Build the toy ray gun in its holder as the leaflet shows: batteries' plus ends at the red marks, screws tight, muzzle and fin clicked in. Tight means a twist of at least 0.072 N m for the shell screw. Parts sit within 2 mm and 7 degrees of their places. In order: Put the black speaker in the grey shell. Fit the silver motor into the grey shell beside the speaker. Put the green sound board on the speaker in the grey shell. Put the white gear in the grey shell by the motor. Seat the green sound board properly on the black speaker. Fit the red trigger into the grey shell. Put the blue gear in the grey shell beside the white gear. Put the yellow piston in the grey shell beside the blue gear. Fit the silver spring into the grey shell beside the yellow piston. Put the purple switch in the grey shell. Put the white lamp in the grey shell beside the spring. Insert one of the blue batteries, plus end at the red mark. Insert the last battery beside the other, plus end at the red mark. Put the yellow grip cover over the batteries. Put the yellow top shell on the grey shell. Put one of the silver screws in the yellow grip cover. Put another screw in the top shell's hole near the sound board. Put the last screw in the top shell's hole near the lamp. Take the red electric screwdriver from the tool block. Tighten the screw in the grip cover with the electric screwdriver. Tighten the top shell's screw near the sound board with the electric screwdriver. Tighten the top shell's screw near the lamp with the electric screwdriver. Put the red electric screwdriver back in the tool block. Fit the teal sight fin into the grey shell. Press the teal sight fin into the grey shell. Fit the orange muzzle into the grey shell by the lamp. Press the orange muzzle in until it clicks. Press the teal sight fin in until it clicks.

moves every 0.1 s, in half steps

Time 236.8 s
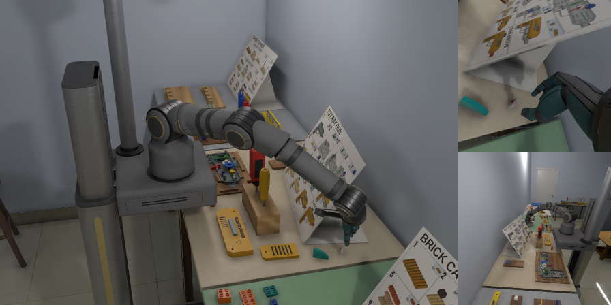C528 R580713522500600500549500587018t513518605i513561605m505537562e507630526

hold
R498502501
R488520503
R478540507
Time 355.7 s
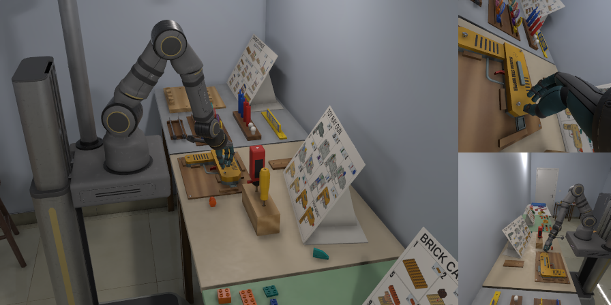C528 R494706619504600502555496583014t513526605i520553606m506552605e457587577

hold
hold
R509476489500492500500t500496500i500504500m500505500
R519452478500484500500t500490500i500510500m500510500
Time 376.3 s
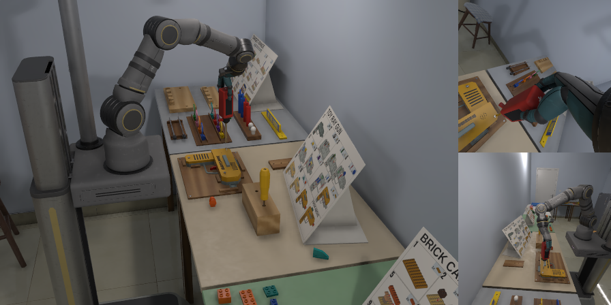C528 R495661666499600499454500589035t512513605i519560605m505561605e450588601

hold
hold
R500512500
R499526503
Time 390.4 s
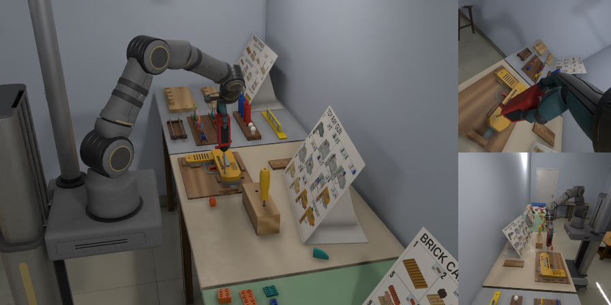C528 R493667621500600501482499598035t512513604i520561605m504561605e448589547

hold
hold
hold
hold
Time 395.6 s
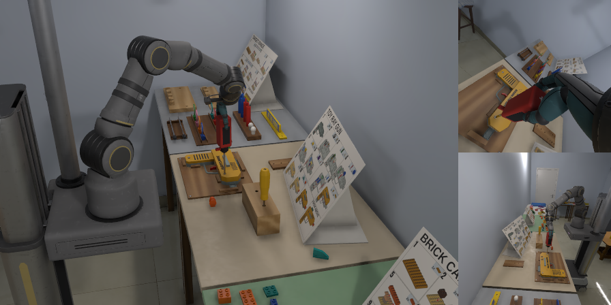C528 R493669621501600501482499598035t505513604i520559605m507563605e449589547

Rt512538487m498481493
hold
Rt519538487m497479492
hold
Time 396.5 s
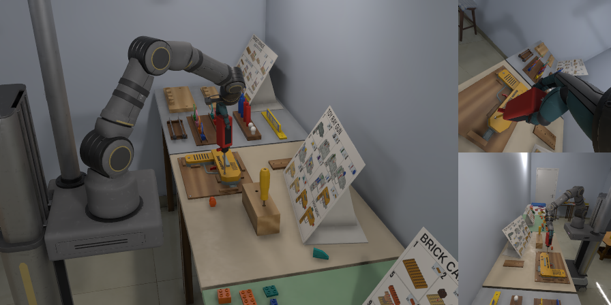C528 R493669621500600501480499598034t501514603i521557605m506563605e449589547

hold
hold
hold
hold
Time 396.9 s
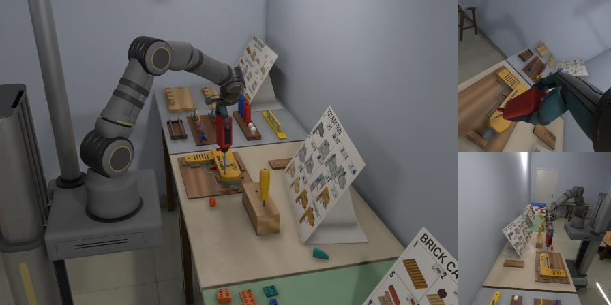C528 R493669621500600501480499598034t503513603i521558605m506563605e449589547

R502502496498494501500
R502498496498480501500i496481493m498478491
R502496496500468500500
R501494494499464498500
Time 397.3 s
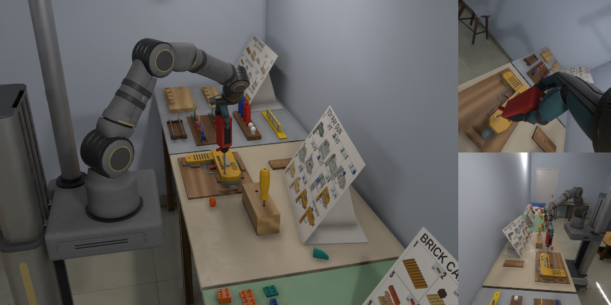C528 R493669621500600501466499594035t508513604i519559605m506562605e451591548

R501494494500462500500t521540484m498480492
R501494494500462500500
R502494496500462500500
R501494494500462500500t515540484m499483493
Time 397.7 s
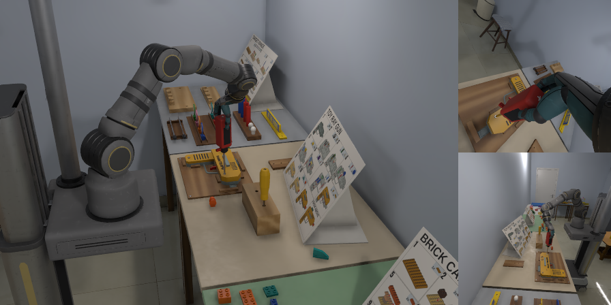C528 R493669620500600500444500583035t517512605i518560605m504560605e455595550

R499494496500460500500
R499494496500460500500
R499492496500460500500t507539485m500486495
R501492494500462500500t504538486
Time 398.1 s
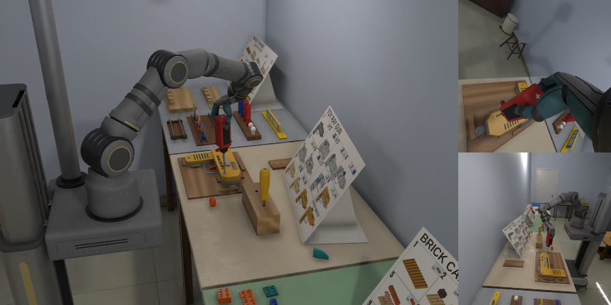C528 R493668620500600500425500567033t526513604i517561605m503557604e458600553

R501494494500474500500t500538487i500478493m501488496
Rt497537487m501489496
R501496497t495537487
Rt493537487
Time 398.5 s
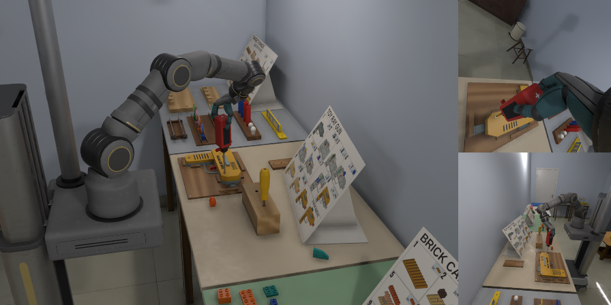C528 R493668620500600501420499560032t527514604i517561605m503557604e460603554

hold
Rt491537487
hold
Rt491537487m501488495
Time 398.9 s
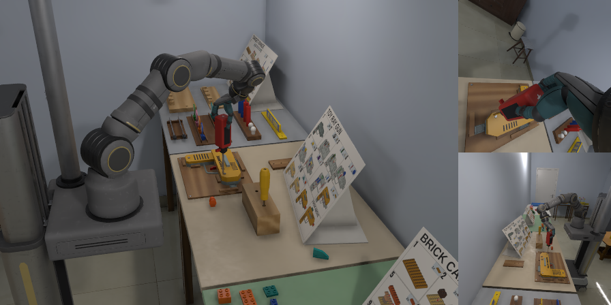C528 R493668620500600500420500560034t522514605i517562605m503559605e460603554

R499496498
Rt493537486m501486494
hold
hold
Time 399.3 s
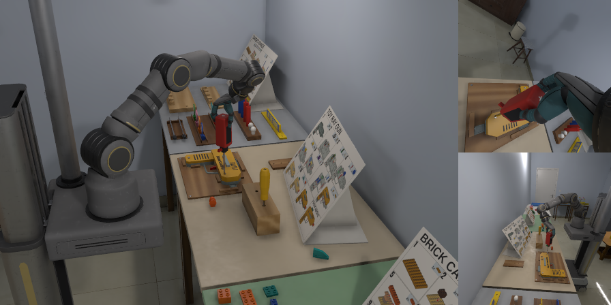C528 R493668620500600500420500560035t513513605i518561605m504561605e460603554

R499498498500492500500
R499496496500486500500t501537487i500478493m501482493
R501496497500480500500
R501496497500480500500
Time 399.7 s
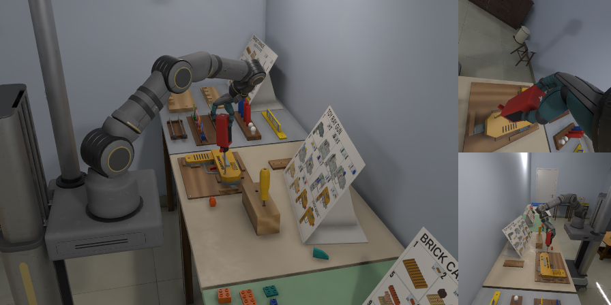C528 R493668620500600500416500554035t508513604i521560605m506562605e461604555

Rt505537487i498480493
hold
Rt508538487m498481492
hold
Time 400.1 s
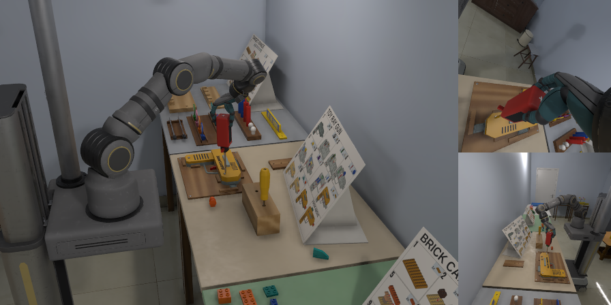C528 R493668620500600500413500550035t507513604i521559605m506562605e462606556

Rt509538487
hold
R501496497500496500500
R501496497500490500500t509538487m499482493
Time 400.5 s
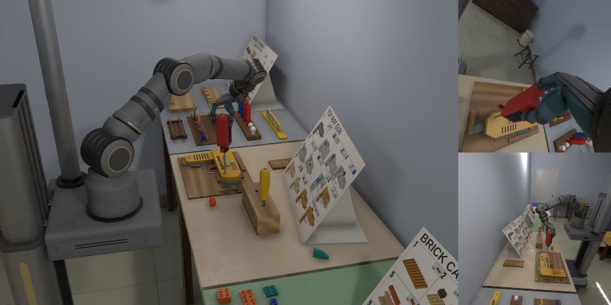C528 R493668620500600500413500549035t510512604i521559605m505562605e462606556

R501496497500484500500
R501498497500480500500
R501498497500482500500
hold
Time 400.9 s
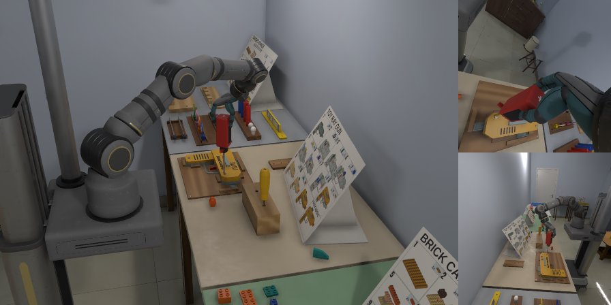C528 R493668620500600500408500540036t513512605i521560605m505561605e463609558

hold
hold
hold
R501480497
R501462497
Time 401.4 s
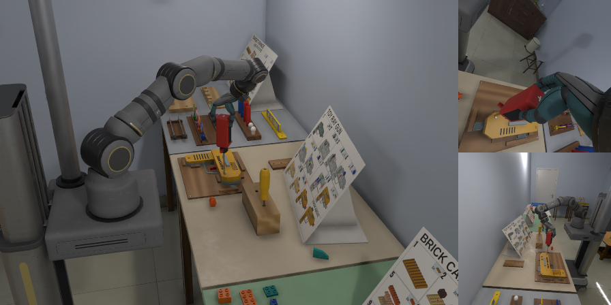C528 R493668620500600500408500539036t514512605i521560605m505561605e463610558

R504440492502504499500
R510432483502510499500
R529446457500528500500
R547468430501548502500
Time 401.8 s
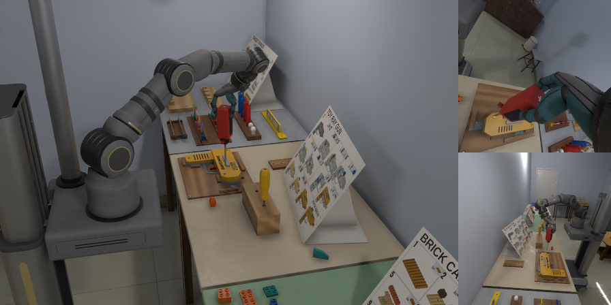C528 R494658617501600500410500544036t514512605i521560605m505561605e462605555

R559486409501562502500
R565494400500568500500
R567496399500568500500
R567496399500568500500
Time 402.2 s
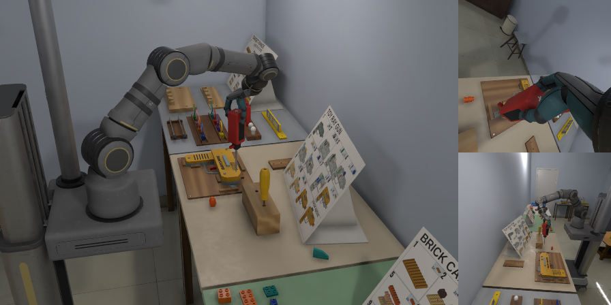C528 R505657602500600501432500574036t514512605i521560605m505561605e459595545

R567496399502568499500
R565496400502568499500
R559496412500560500500
R547498427500550500500t503539486
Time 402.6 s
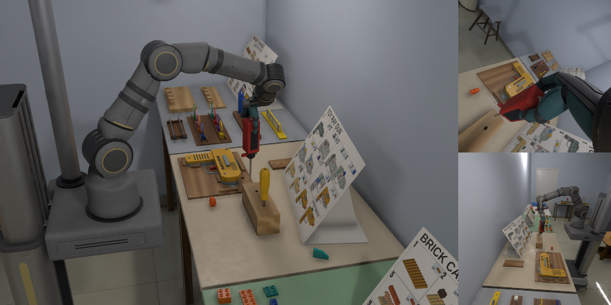C528 R516657586501600501465499594036t514512605i521560605m505561605e456589537

R531498453500532500500
hold
hold
hold
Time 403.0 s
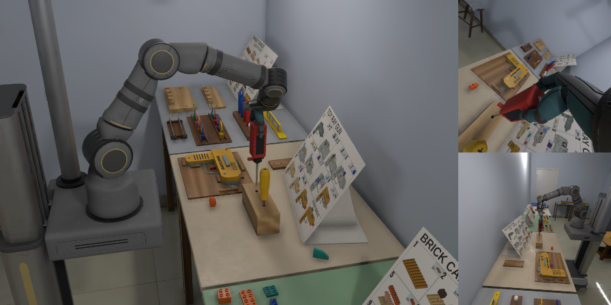C528 R519657580501600501479499598035t513512605i521560605m505561605e456588535

hold
R500506500497504499500
R501516502496510498500
R499522503
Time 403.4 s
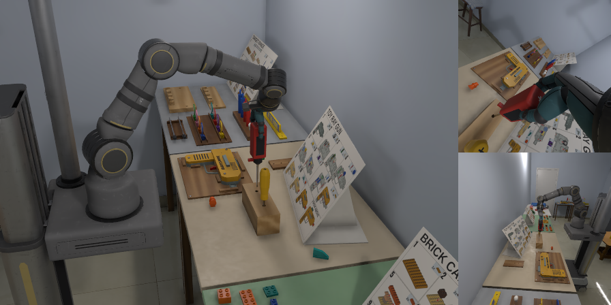C528 R520658580501600500481500598035t513512605i521560605m505561605e455588535

R499520503
R500518500
R500518500
R501512497
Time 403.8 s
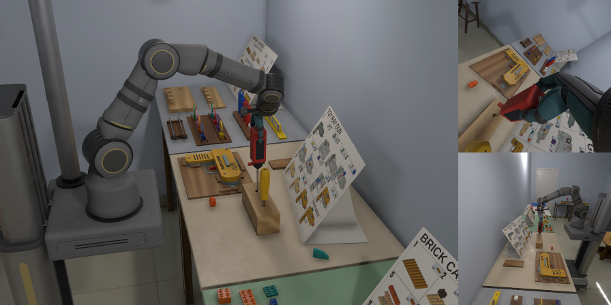C528 R519662581502600500483501599035t513512605i521560605m505561605e456588535

hold
hold
hold
R500522500
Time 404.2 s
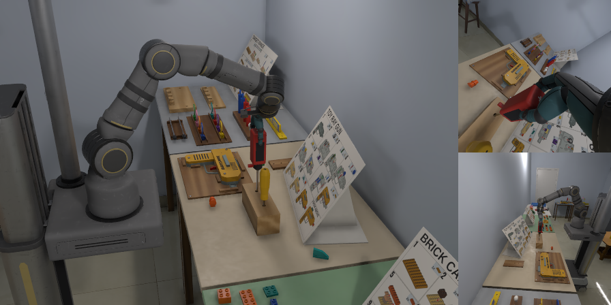C528 R520663581502600500483501599035t513512605i521560605m505561605e456588536

R500548500
R499564498
R501572497
R501552497
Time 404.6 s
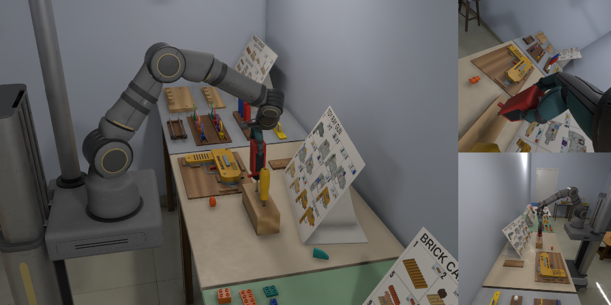C528 R520674581502600500483501599035t513512605i521560605m505561605e459591537

R501538497t502530493i497485496m499487496
Rt501511499i499495499m500496499
Rt500499500i500501500m500501500
Rt500499500i501501500
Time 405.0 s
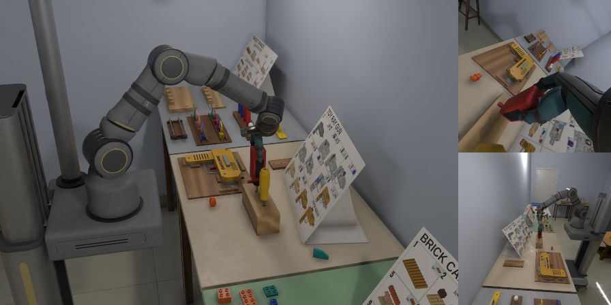C528 R520677581502600500483501599039t513510605i521561605m505562605e460592538

Rt500499500i501502500m500502500
Rt500499500i500502500m500502500
Rt500496499i500506500m500506500
Rt500493499i499510500m500511500
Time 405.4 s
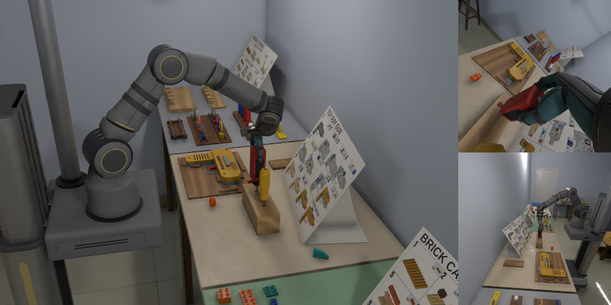C528 R520677581502600500483501599046t513507605i521565605m505566605e460592537

Rt500495499i499510500
Rt500498500m500505500
hold
Rt500501500
R500496500t500501500
